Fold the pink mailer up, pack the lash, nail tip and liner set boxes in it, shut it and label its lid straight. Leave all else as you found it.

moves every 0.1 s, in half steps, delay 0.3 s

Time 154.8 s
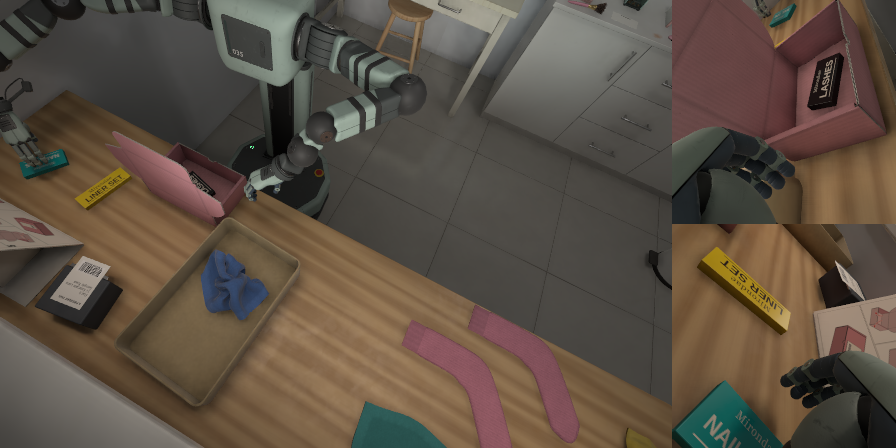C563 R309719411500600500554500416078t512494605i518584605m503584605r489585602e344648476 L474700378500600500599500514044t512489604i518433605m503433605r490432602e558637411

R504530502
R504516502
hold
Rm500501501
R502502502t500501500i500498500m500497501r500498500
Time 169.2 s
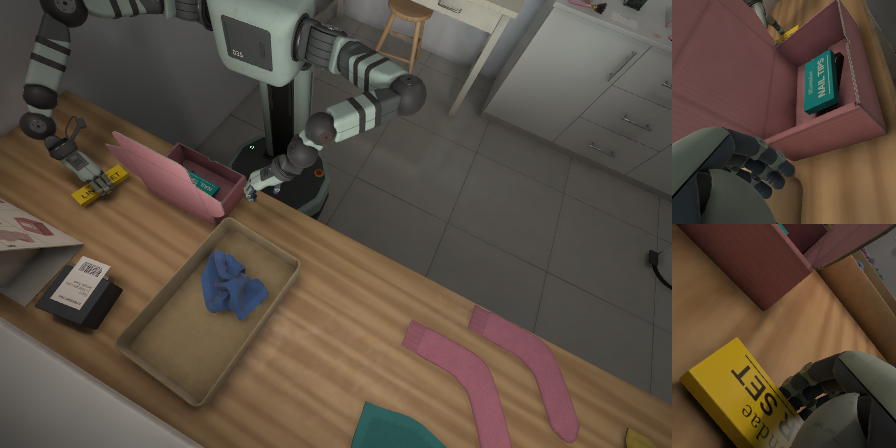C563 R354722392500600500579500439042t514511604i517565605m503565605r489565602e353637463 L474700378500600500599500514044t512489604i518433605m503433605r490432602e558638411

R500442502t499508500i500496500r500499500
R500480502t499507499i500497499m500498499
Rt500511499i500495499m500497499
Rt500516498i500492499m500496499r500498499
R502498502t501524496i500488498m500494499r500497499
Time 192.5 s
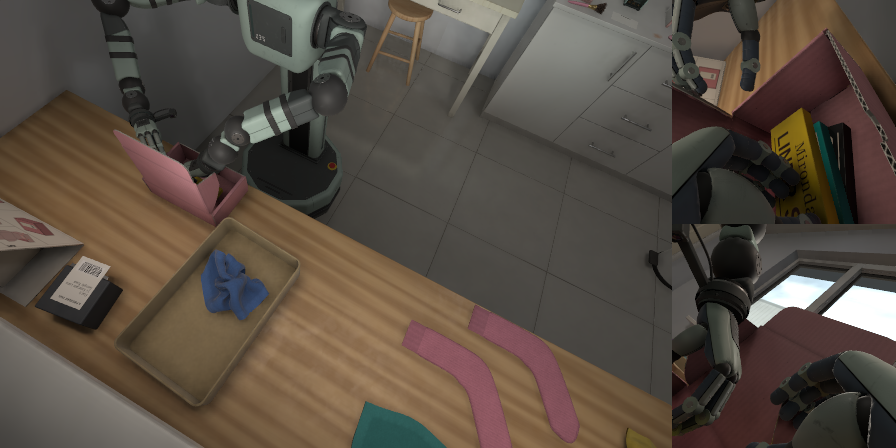C563 R403700398536557426525418449032t513518605i518563606m503560605r490560602e364654493 L426716392500600499600500495024t513479604i518442605m503442605r489442602e512640408

R493498461500510502500i500499500
R493498465500510500500
R496498478r499503500
Rr499504501 Li500502500
Rr499505501
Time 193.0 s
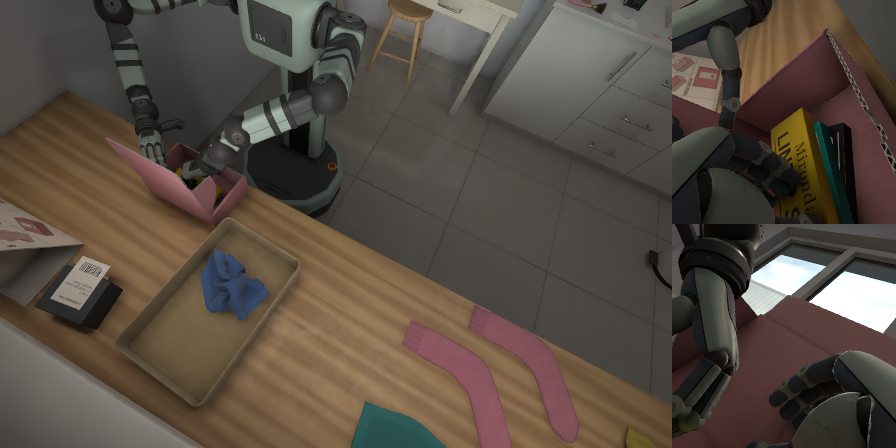C563 R404700387527557422519418446031t513518605i518560605m503560605r490559602e367656487 L426716392500600499600500495024t513478604i518442605m503442605r489442602e512640408

Rr499506501 Lt499500500
Rr499506501
Rr499506501
hold
Rr499506501
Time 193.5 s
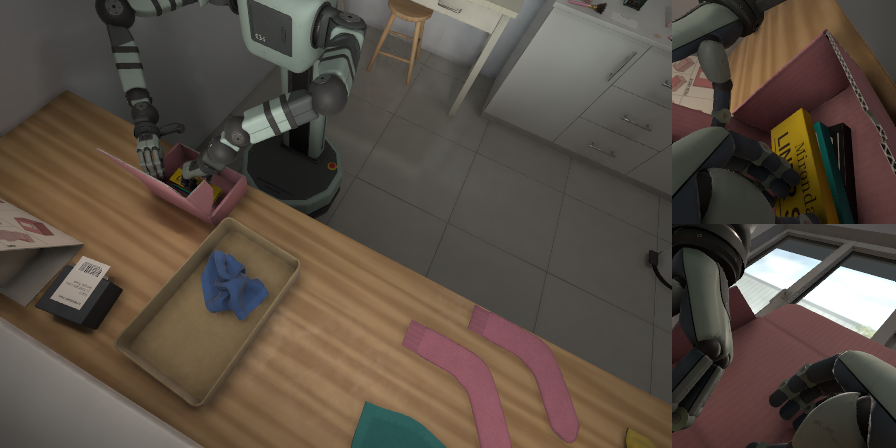C563 R403700386526557422518418446031t513518605i518560605m503560605r489559601e368656487 L426716392500600499600500495024t513479604i518442605m503442605r489442602e512640408

Rr500505502
R500500502r500505502
R501500514500496500500
R502500526500494500500
R501498532500492500500 Li501500500
R501500534502490500500r499501500 Lt500500501
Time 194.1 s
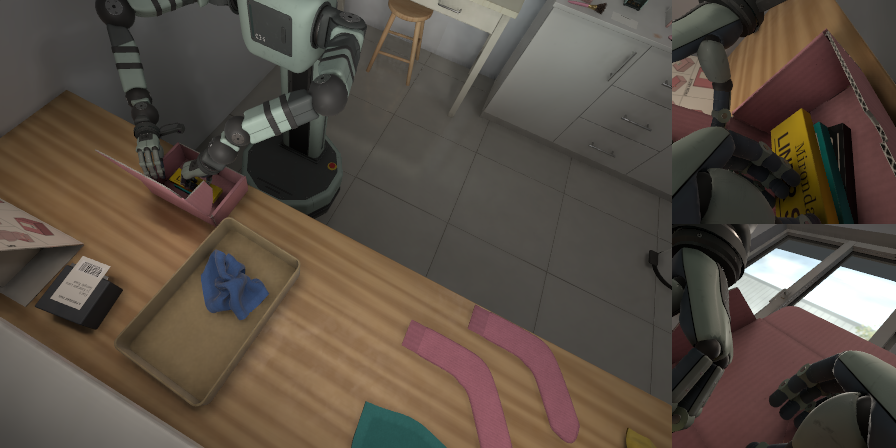C563 R403700386526557422518418446031t513518605i518560605m503560605r489563603e367656487 L426716392500600499600500495024t513479604i518443605m503442605r489442602e512640408

R501500534502490500500r499500500
R501500534500492500500r500498499
R501500532500492500500r500498499e488502523 Li499500500
R496500530500492500500r500498499
R488498527500492500500r500498500
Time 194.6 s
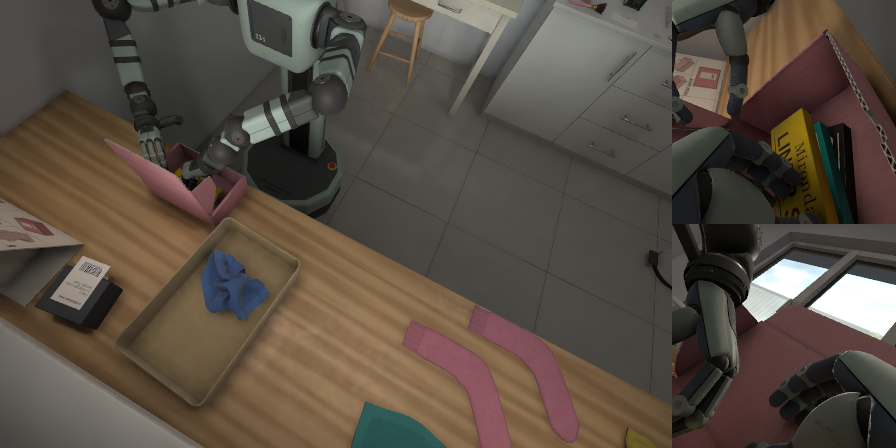C563 R404700395532557425522418447031t513518605i518560605m503560605r489565603e364654493 L426716392500600499600500495023t513478605i518443605m503442605r489442602e512640408

R480498524500492500500
R476500522500494500500 Lt499501500
R476500522500494500500
R476500522500494500500 Lt499502500
R478500520500494500500
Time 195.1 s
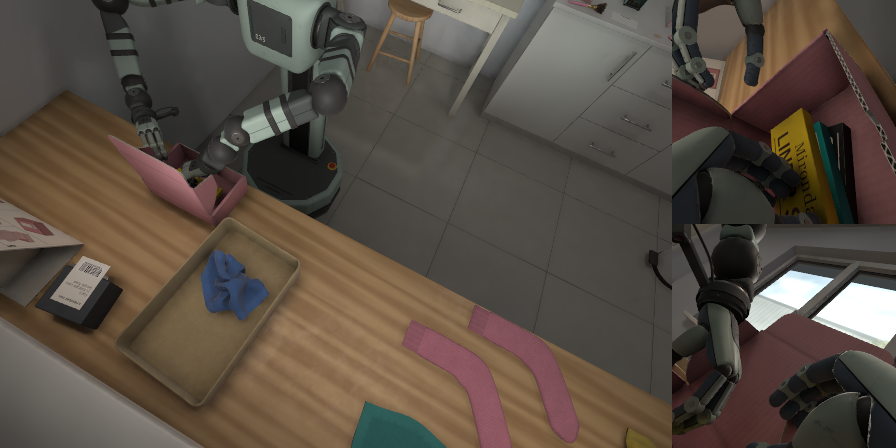C563 R401700402537557427526418449030t513518605i518560605m503560605r489562602e361653499 L426716392500600499600500495023t513478605i517443605m503442605r489442602e512640408

R487500513
Li500499500
hold
R502500500
R500494504502500502500i500501500m500501500r500501500 L508506501t500503500i501497500m500498500r500498500
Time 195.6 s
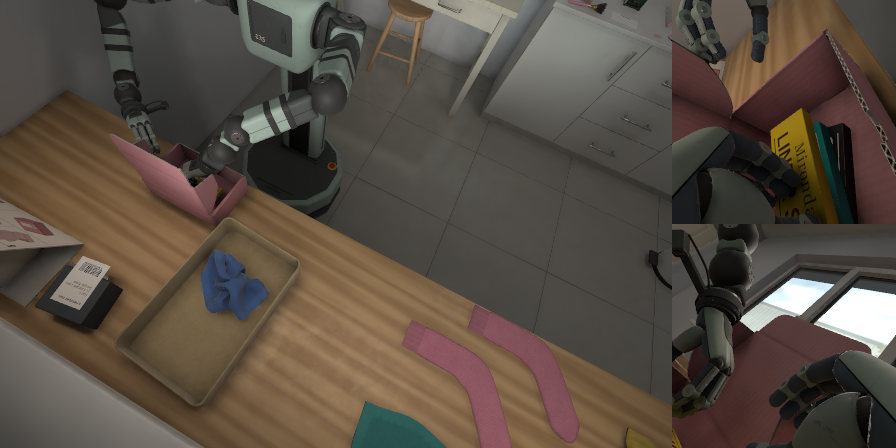C563 R395700407540557428528418450030t513518605i518560605m503560605r489561602e360653502 L426716392500600499600500495023t512479605i517443605m503442605r489442602e512640408

R494468522513500507500t500497500i500503500m500503500r500503500 L516474503502494504500t500508500i501493500m500495500r500495500
R491438535525502510500 L528442506501492510500t500513500i501489500m500492500r500492500
R498418524530508506500 L538434505501498518500t500513500i500489500m500490500r500490500
R506414498530514502500 L546452500502506522500t500508500m500491500r500491500
R506414476530516498500 L553478488506514525500
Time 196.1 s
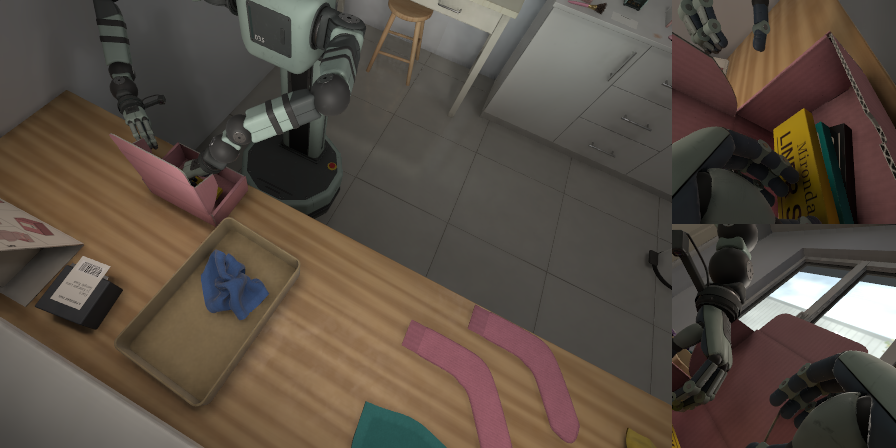C563 R393694411537565434530424442034t513516605i518563605m503563605r489564602e358643509 L428711392497600500600503498035t512485605i518437605m503438605r489438602e517637407

R507416468530518496500 L557494485508522527500
R506420470528518498500e530428496 L557502485508524529500e566542501
R508428475526516498500 L555500488506524529500e556540505
R508440475526518496500 L553500488506524527500t500499500e542536505
R511448469525520494500 L553502488506524527500e534536505
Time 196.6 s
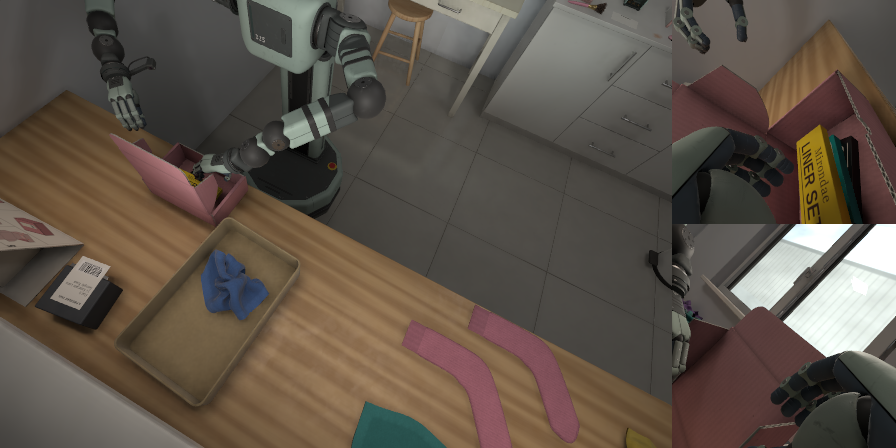C563 R394673406530581449519442421036t513515605i518563605m503563605r489564602e364621514 L441705390475596507595526485051t512493605i518429605m503429605r489429602e538642407

R513454461525524492500 L553502486506524527500e530536502
R516464457527526490500 L551508486504522526500
R516470457527526490500 L541522487502516520500
R516472457525526490500 L531534490503510510500
R516476457523526490500 L516536495502504504500
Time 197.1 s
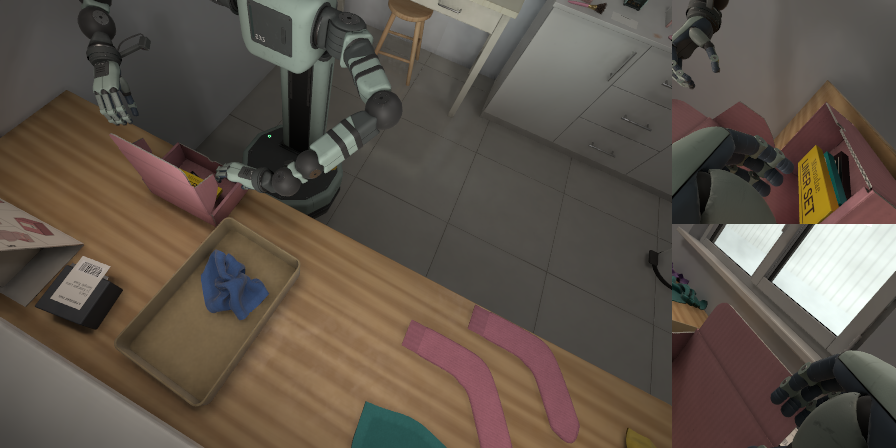C563 R397660398527589464499463407036t513515605i518563605m503563605r489564602e375607506 L454705387454587519580550468050t512492605i518429605m503429605r489429602e548651409

R513480459523526492500 L506534498
R513478461521526492500 L502530500
R513478461521526492500 L500524502
R513480461521526490500 L500514504
R513486461521524492500 Lm500502501
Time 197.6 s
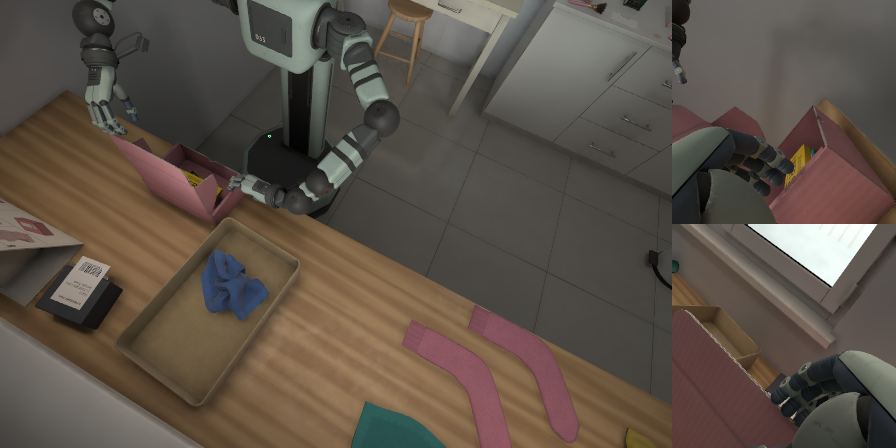C563 R401653386528593477473485405036t513515605i518563605m503563605r489564602e390601492 L458714385450584522576555465050t512492605i518429605m503429605r489429602e547657409

R508502471517518493500 Lm500504501
R505518482510512495500 Li499502500
R500536496 Li499503500m500505501
R498548502 Lm500506501
R500552504 Li500503500m500506500
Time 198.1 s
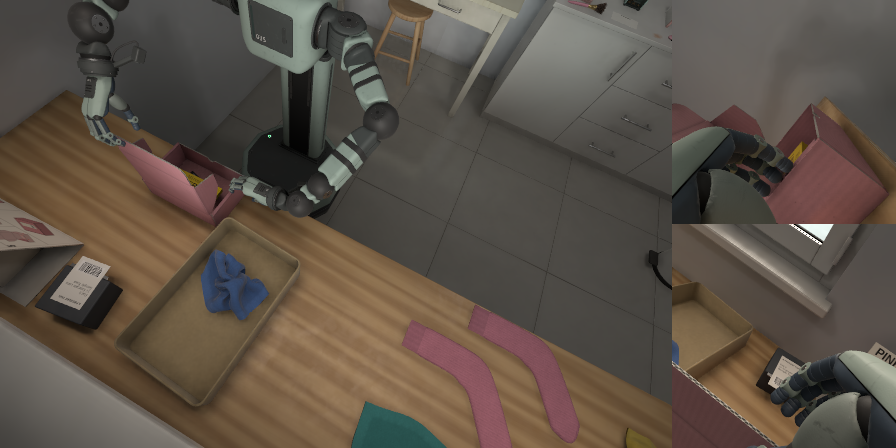C563 R405652377532594487456503410036t513515605i518563605m503563605r489564602e402604478 L459714385449583522575556465052t512492605i518427605m503426605r489429602e547658409

R500550504 Li500503500m500506500
R500532504 Lm500506500
Lm500507501
hold
Li500503501m500507501
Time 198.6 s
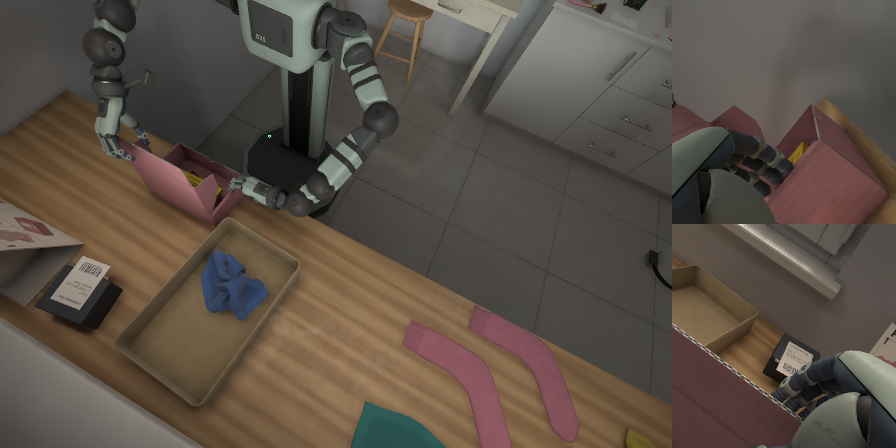C563 R405664378532594487455503411036t513515605i518563605m503563605r489564602e399607477 L458714385449583522575556465051t512492605i517429605m503427605r489429602e547658409

hold
Lm500508500
R496500502
hold
Lm500508500
R498500502 Li500502499
Lm500509499
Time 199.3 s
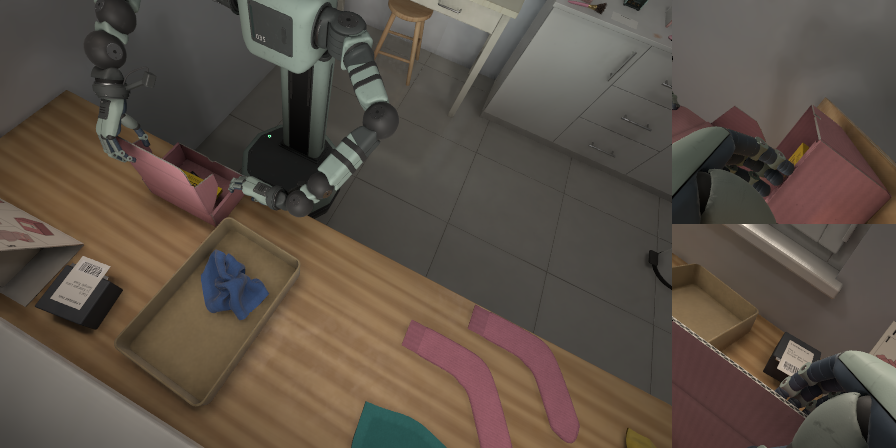C563 R404664378532594487455503411036t513515605i518563605m503563605r489564602e399607477 L458714385449583522575556465050t512492605i517430606m503428606r489429602e547658409

hold
Rt500506500i500497500m500496500r500496500
Rt500507500i500495500m500495500r500494500 Li500501500
Rt500507500m500495500
Rt500507499i500495500m500495500r500494500 Lm501509500
Rt500506500i500495500m500495500r500494500 Li501500500
Ri500495500m500495500r500494500
Rt500504500i500495500m500495500r500494500 Lm500509499
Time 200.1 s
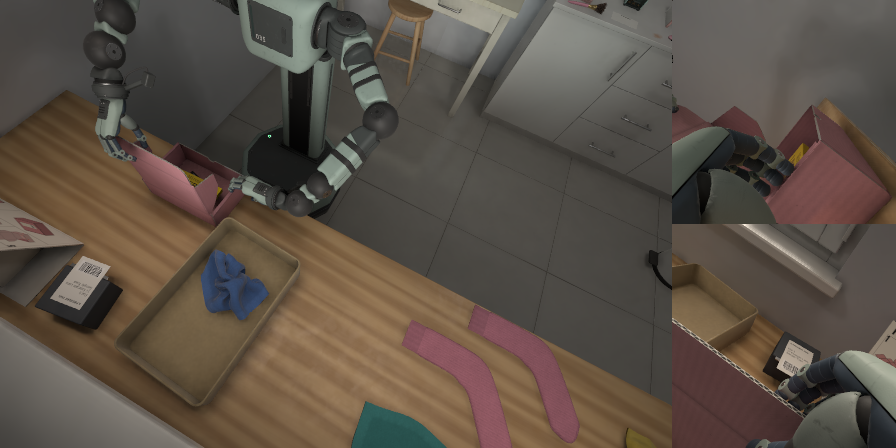C563 R404664378532594487455503411025t513521605i518559605m503559605r489559602e399607477 L458714385449583522575556464049t512492605i517430605m503429605r489429602e546658409

Rt500505500i500495500m500495500r500494500
Rt500506500i500495500m500495500r500494500 Li499500500m500510499
Rt500505500i500495500m500495500r500494500
Rt500506500i500495500m500495500r500494500
Rt500506500i500495500m500494500r500495500
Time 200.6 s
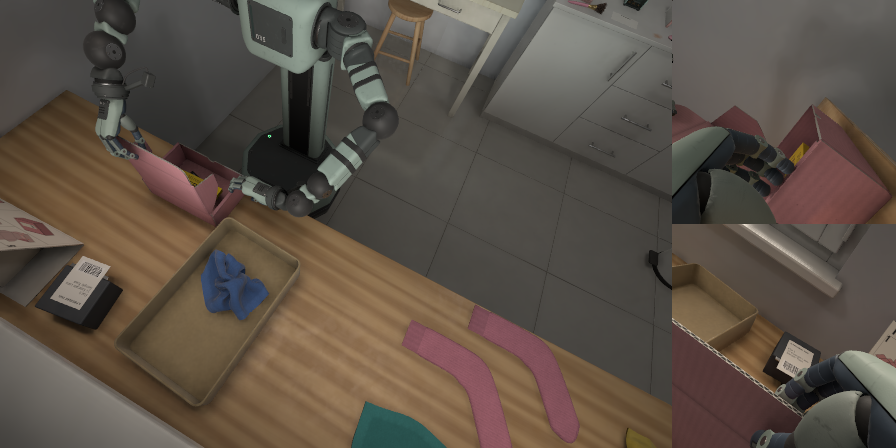C563 R404664378532594487455503411011t513528605i518552605m503551605r489550603e399607477 L458714385449583522575556465050t512492605i518430605m503429605r489429602e546658409

R498502500494500504500t500504500i500494500m500494500r501498499
R495504494481500511500t500509496i500496498m500498498r501497499
R493508489471500514500t503526487i499487494m500494496r501495498
R491512487467500515500t506539474i498480488m501490493r501494497 Lm500510499
R491514487467500515500t507541471i498476486m501488493r501493497
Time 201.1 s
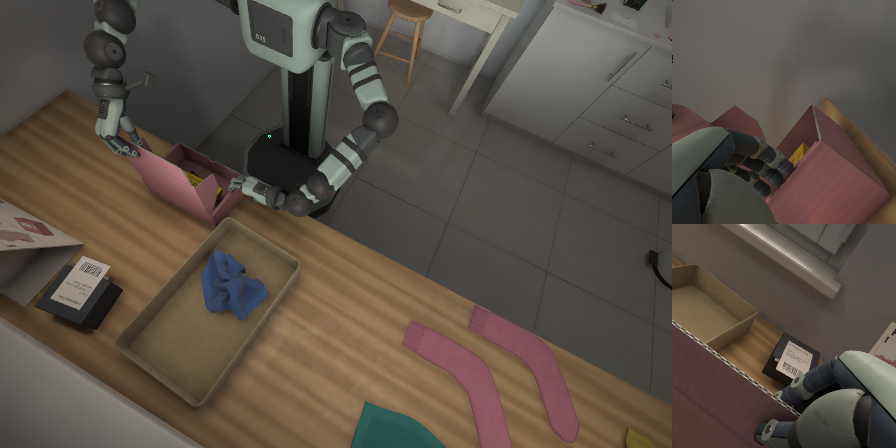C563 R404664377530594484455499411000t513532606i518545606m503545606r489544603e398607478 L458714385449583522575556464050t512492605i517430605m503429605r489429602e546658409

R493516487469502516500t506539472i497475485m501487493
R493522487471502516500t505538473r501493497
R491528485469500516500i498474484 Li500499501m501510500
R491536485469500516500
R491544485471500516500
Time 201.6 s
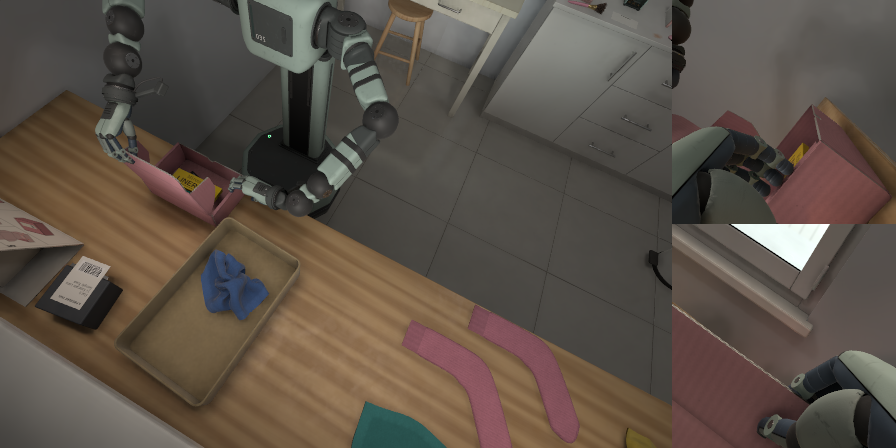C563 R402666373517588456457466416000t514537604i518546606m504545605r489544603e394608480 L458714385449583522575556464050t512492605i517430605m503429605r489429602e546658409

R491550483471502516500
R491558483471502516500t506538473i498474486
R491564483471500516500
R491564483473500514500 Li501501499
R493562485473500514500 Lm500511499
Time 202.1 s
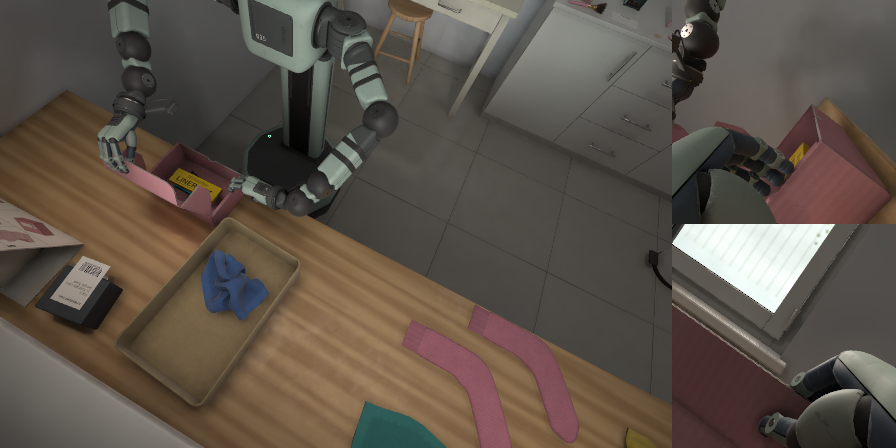C563 R399670367504573432465437431000t514538603i518547606m503546606r489545603e392615475 L458714385449583522575556465050t512492605i517429606m503429606r489429602e546658409

R495560490473500514500
R495558492475500512500
R495556492475500512500 Li499500500
R496546496479500508500 Lm500511498
R500528502
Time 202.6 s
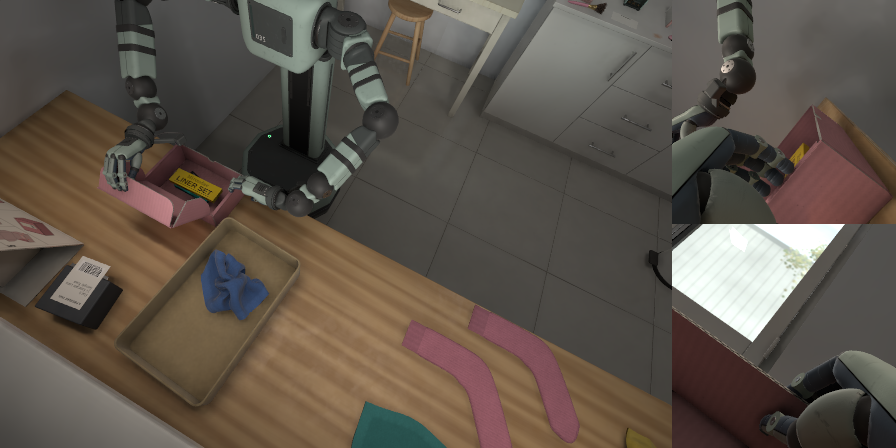C563 R396681362495551414476416451000t514539603i518548606m503547606r489546603e397632464 L458714385449583522575556464050t512492605i518430605m503429606r489429602e546658409

R502514504
hold
hold
hold
Rt507537472i498475486
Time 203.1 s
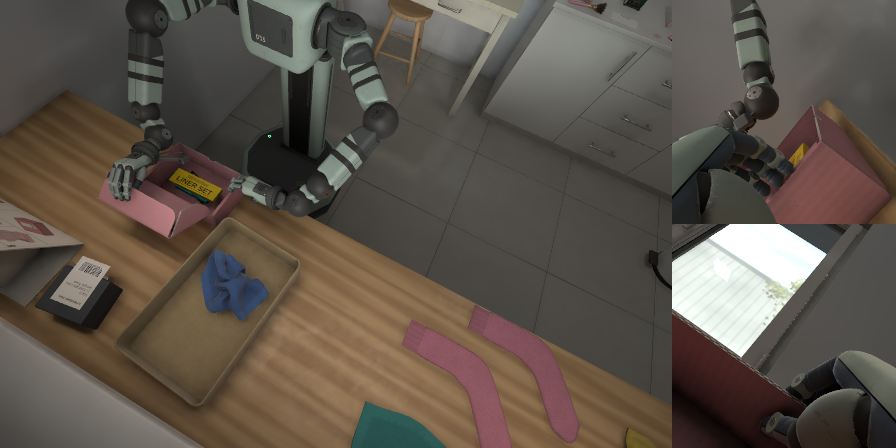C563 R395687360492540409481410462000t514538603i518547606m503547606r489546603e400640460 L458714385449583522575556464050t512492605i517430605m503429605r489429602e547658409

hold
Lm501510499
Lm501510500
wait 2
R505494512510500495500
R509476519521500490500
R510466521523500488500 Lm500511499
R510468521523498488500e467448535
R510472523521498488500
R512474527517500491500
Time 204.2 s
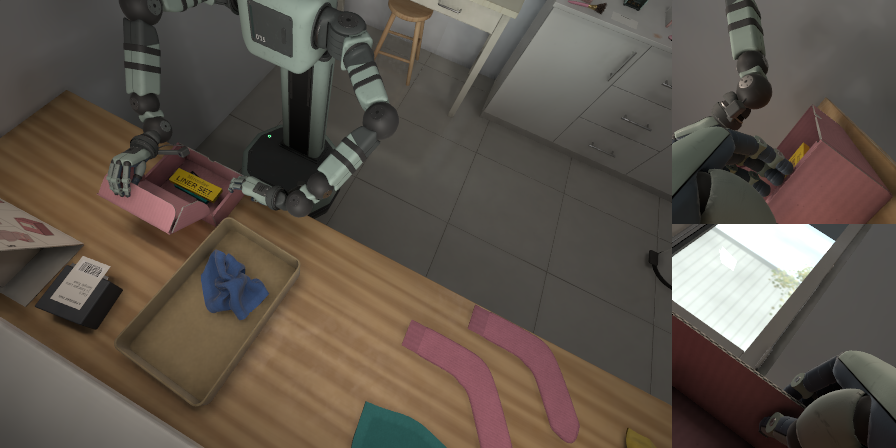C563 R396682362494549413476415453000t513538604i518547606m503547606r489546603e397631465 L458714385449583522575556465050t512492605i517429605m504429605r489429602e547658409

R514476529513500493500
R514478529511500493500
R516480531508500495500
R515484533506500496500t507538471m501486492
R517488536
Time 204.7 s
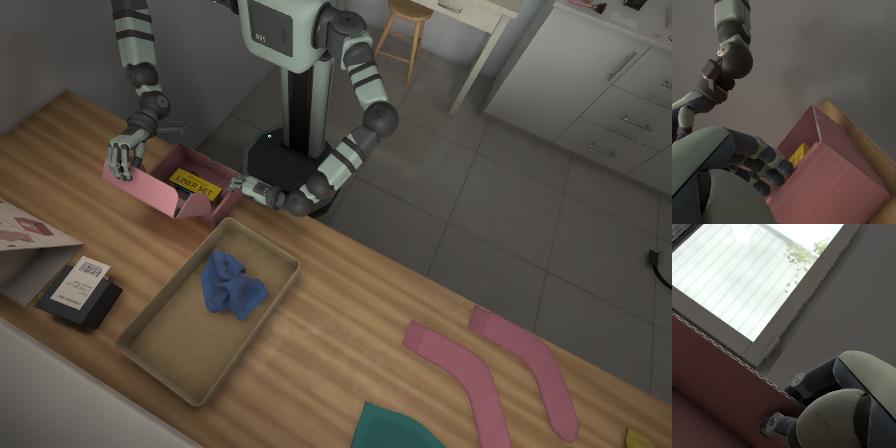C563 R400674369498560420471423443000t514538604i518547606m503547606r489546603e392619473 L458714385449583522575556464050t512492605i517429605m504429605r489429602e546658409

R517490536500500498500
R517492536498500500500
R517496536496500502500
R517500534492500503500
R516502531488500505500t504531480i498482491m496489494r501493497
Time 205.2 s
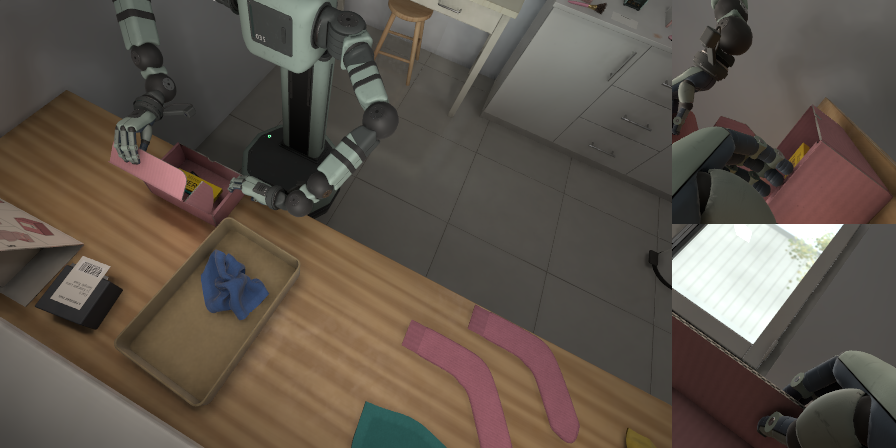C563 R404669377498561421471424442000t515537604i518546605m508546605r489546603e390613479 L458714385449583522575556464050t512492605i517429605m504430605r489429602e546658409

R510504521t501512495i499494497m498496498r500498499
R503504508t500499500i500501500m501500500r500501500
Rm503501500
Rt501500500i500501500m502501500r500501500
Rt501500500r500501500
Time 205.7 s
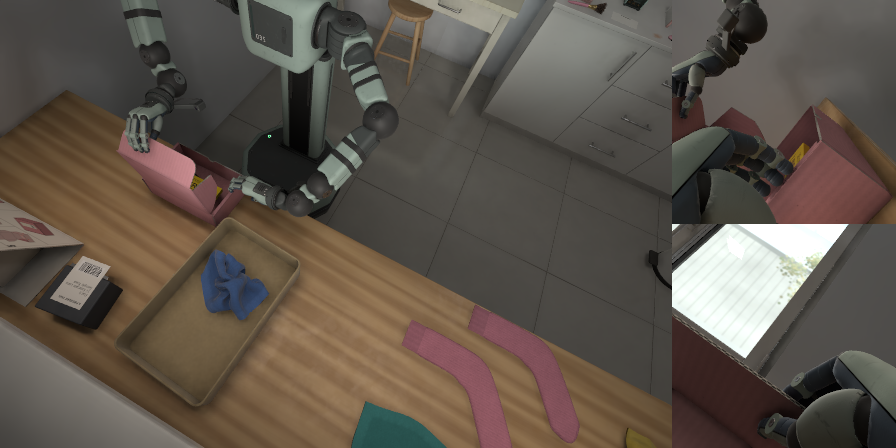C563 R407669383496555417474419448000t514536604i518547605m505547606r489547603e394610478 L458714385449583522575556464050t512492605i517429605m504429605r489429602e546658409

Rt500497500i500503500m501503500r500504499
Rt499491499i500506499m500507499r501506499 Lm500510500
Rt499487500i500510500m500511499r501509499
Rt499487500i500510500m498511499r501509499
Rt499490500i499508500m497508500r500508500
Ri499503500m497503500r500505500
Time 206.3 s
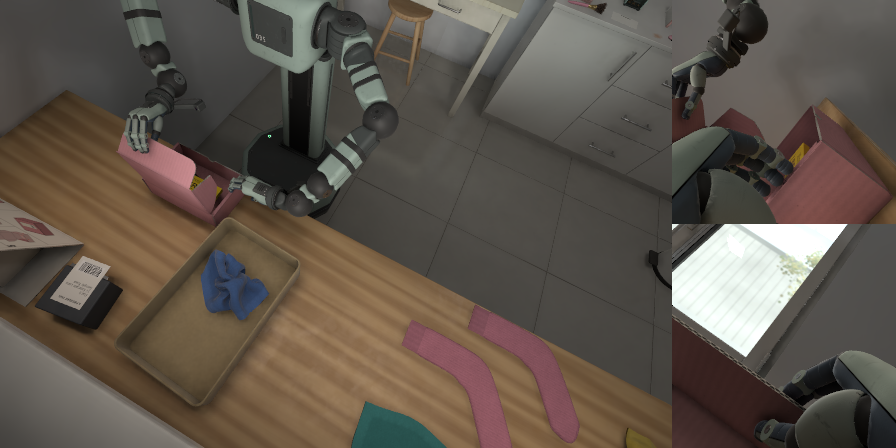C563 R407669383496555417473419448010t514530604i518552605m508552605r489552603e394610478 L458714385449583522575556464050t512492605i517429605m504429605r489429602e546658409

hold
Rm499499500
R500496504t500498500i500501500m499501500r500502500 Lm500511499
R507486517t500494501i500505500m499505501r500505500
R514476529t500491501i500508500m499508501r500508500
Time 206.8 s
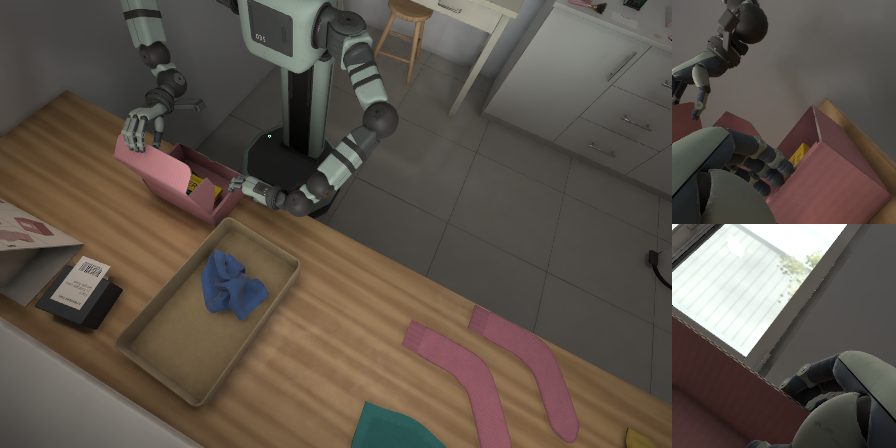C563 R407669383496555417473419448030t513518604i517561606m504561605r489561602e394610478 L458714385449583522575556464050t512492605i517429605m503429606r489429602e546658409

R517470536t500489500i500510500m500510500r500510500
R517470537t500488500i500511500m500511500r500511500e483484531 Lm500511498
R517472536t500488500i500511500m500512500r500512500e479488532
R515474533t500488500i500511500m500512500r500512500e479492530
R508482521t500488499i500509500m500512499r500512500e486498519 Lm500510499
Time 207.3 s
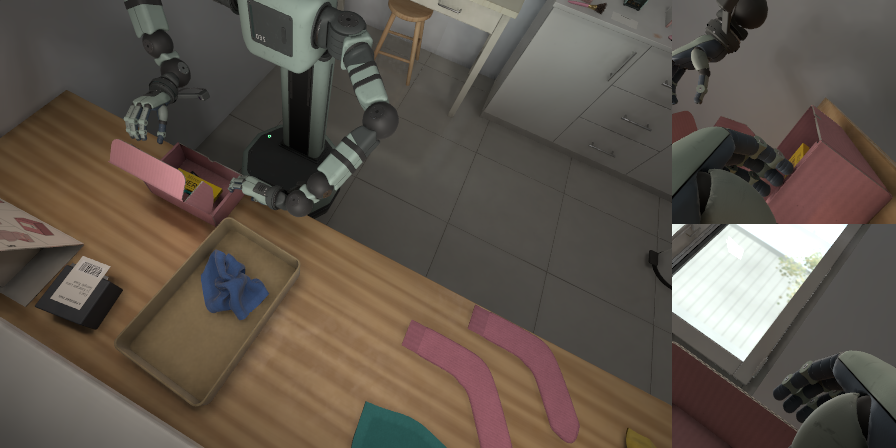C563 R410663390496555417473419448052t513507605i518572606m503571606r489572603e391606484 L458714385449583522575556464050t512492605i517429605m503429605r489429602e546658409

Ri500509499m500509499e496500506
Rt500495499i500505499e500502498
Rm500502500e500502496
hold
R500500502
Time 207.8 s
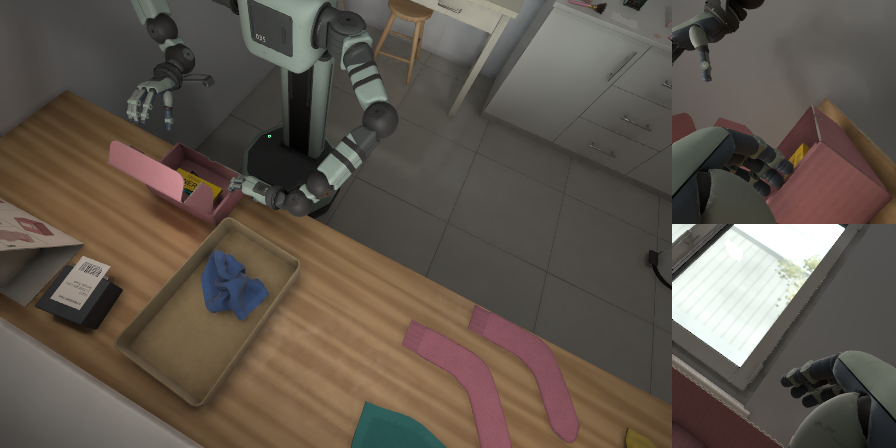C563 R413660395496555417473419448081t513492604i518587605m503587605r489587603e388605489 L458714385449583522575556464049t512492605i517429605m503430605r489429602e546658409

R500502500502498502500
R497504486511496511500e498504500
R494508469520494520500e498504500 Lm501509500
R493510463526492524500e508498495
R495510461528490526500
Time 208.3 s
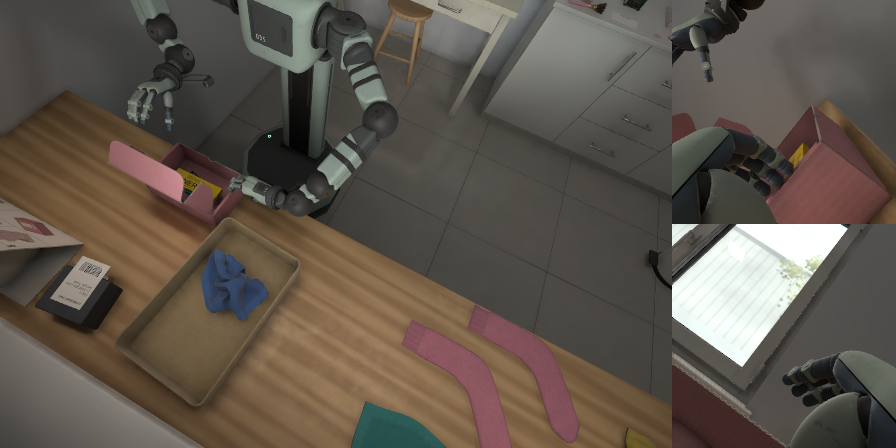C563 R413660393495558418477420445081t512491604i518587605m503588605r489587603e388605489 L458714385449583522575556464049t512492605i517429605m503430605r489429602e546658409

R497514458528490522500
R502524452529492518500
R513540443530496506500
R523554440527498494500
R524558456523500488500
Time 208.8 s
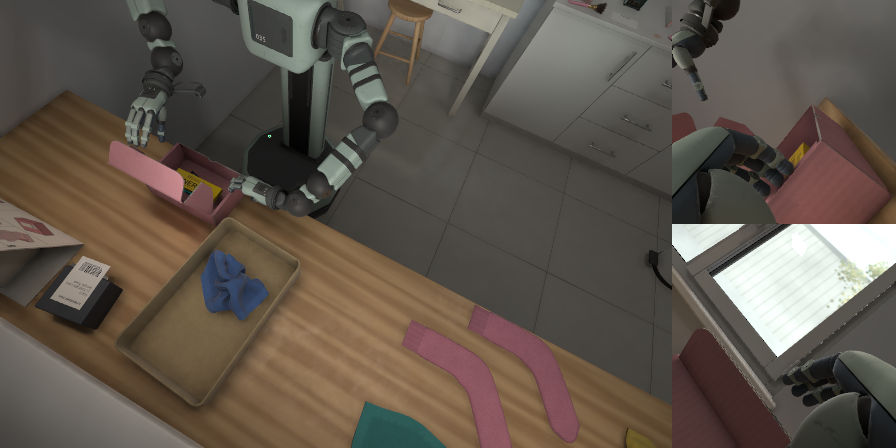C563 R411665382487575435497434425081t512491604i518587605m503588605r489587603e393604485 L458714385449583522575556464050t512492605i517429605m504429605r489429602e546658409

R519550484519500489500
R522526520513500493500
R527502544508500495500
R528492556508500497500
R529492559510500497500i501497501 Lm500511499
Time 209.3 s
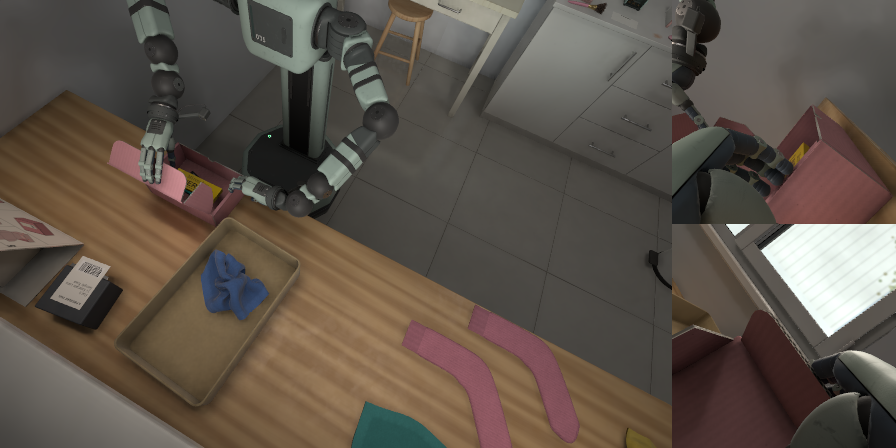C563 R417678375493587451494451413081t512491604i517590604m503588605r489587603e399610475 L458714385449583522575556464050t512492605i517429605m504429605r489429602e547658409

R529498559512500495500i501496501
R528504556513500493500 Lm500511499
R526508556515500493500i501496501
R526512554519498491500e495488516
R526516552521498490500m500499500e493492513
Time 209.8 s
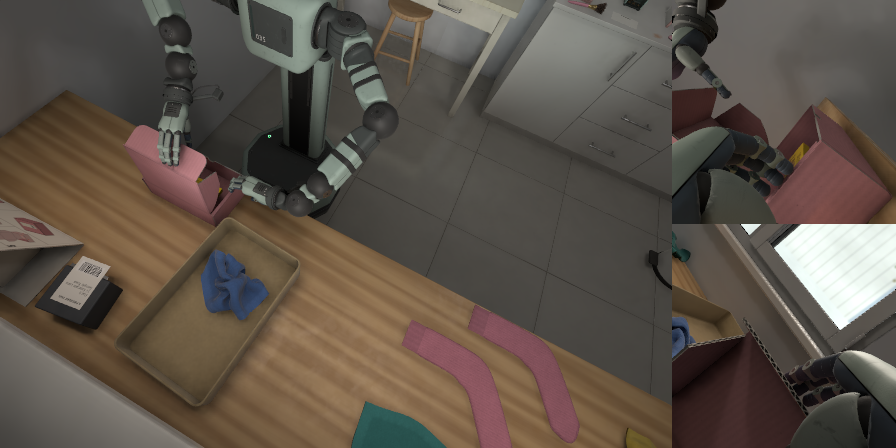C563 R425677390498591459492459409081t512491604i517588604m503588605r489587603e400602482 L458714385449583522575556464050t512492605i517429605m503429605r489429602e546658409

R524522550525500488500e493496509
R517528537529500486500m501498501
R510534523533500485500i500501500m500497501
R503542508533500485500i500502500m500499502
R498546496531500484500t500505501i499497500m499498501
